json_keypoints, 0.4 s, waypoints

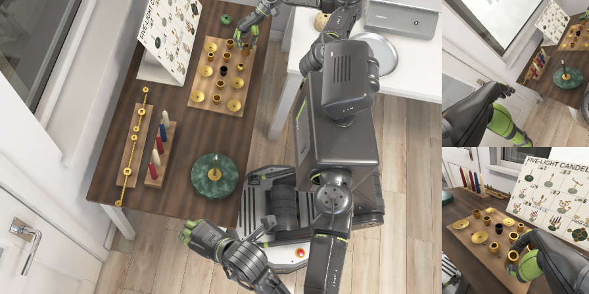R 222 -530 70, -4 46 -89, 99 11 1, 22, tips 15 28 124, 24 64 126, 6 66 125, -10 40 62, -21 40 56. L 360 322 401, 0 0 -100, -76 64 0, 96, tips 15 12 123, 21 -106 124, 4 -106 125, -13 -107 122, -28 -104 102. Base. Camera 382 533 1448, -4 -41 -91, -100 -1 5
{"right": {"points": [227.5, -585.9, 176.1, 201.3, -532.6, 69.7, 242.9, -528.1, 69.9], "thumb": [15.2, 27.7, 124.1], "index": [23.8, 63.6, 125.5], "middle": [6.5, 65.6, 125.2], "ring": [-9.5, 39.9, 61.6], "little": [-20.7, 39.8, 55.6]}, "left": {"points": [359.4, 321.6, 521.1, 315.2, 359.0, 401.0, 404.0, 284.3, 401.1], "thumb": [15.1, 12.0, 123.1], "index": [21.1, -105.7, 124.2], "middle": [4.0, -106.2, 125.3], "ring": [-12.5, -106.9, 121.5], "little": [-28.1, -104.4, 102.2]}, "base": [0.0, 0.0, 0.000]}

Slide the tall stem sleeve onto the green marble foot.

{"right": {"points": [251.1, -506.8, 224.7, 226.9, -455.1, 118.3, 253.0, -449.5, 118.5], "thumb": [17.3, 53.0, 116.0], "index": [22.0, 52.2, 121.5], "middle": [5.5, 53.1, 120.2], "ring": [-9.5, 39.9, 58.6], "little": [-21.1, 40.6, 52.3]}, "left": {"points": [358.9, 322.8, 520.9, 314.9, 360.1, 400.8, 403.6, 285.4, 401.0]}}
